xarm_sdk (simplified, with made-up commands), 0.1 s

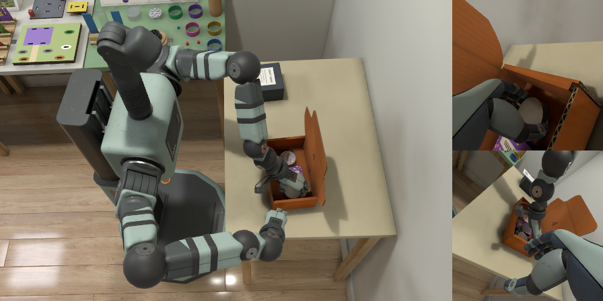R 436 -236 961, 1 1 -100, 18 98 1, 55, tips 13 6 105, 17 73 105, 4 74 106, -10 74 102. L 495 -60 819, 0 -1 -100, -99 14 0, 43, tips 14 -13 104, 18 -68 105, 3 -70 105, -11 -66 102. Base. Camera 422 -620 2155, -11 46 -88, 99 12 -5
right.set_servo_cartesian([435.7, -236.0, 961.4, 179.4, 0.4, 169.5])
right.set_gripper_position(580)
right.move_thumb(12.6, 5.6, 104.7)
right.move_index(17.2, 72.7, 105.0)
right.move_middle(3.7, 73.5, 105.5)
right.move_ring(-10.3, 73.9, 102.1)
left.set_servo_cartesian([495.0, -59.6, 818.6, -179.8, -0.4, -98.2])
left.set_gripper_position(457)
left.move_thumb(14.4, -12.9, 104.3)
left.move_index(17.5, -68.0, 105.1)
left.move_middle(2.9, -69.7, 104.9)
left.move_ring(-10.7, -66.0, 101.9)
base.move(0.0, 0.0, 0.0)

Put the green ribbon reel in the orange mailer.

right.set_servo_cartesian([436.0, -236.0, 961.3, 179.4, 0.4, 169.5])
right.set_gripper_position(581)
right.move_thumb(12.7, 5.0, 104.0)
right.move_index(17.2, 73.0, 104.7)
right.move_middle(3.5, 74.0, 105.8)
right.move_ring(-10.3, 74.2, 102.1)
left.set_servo_cartesian([495.0, -59.5, 819.9, -179.8, -0.4, -98.2])
left.set_gripper_position(299)
left.move_thumb(12.5, -23.9, 103.3)
left.move_index(17.8, -63.6, 104.6)
left.move_middle(3.8, -64.2, 104.2)
left.move_ring(-10.5, -64.5, 101.7)
base.move(0.1, 0.0, 0.0)
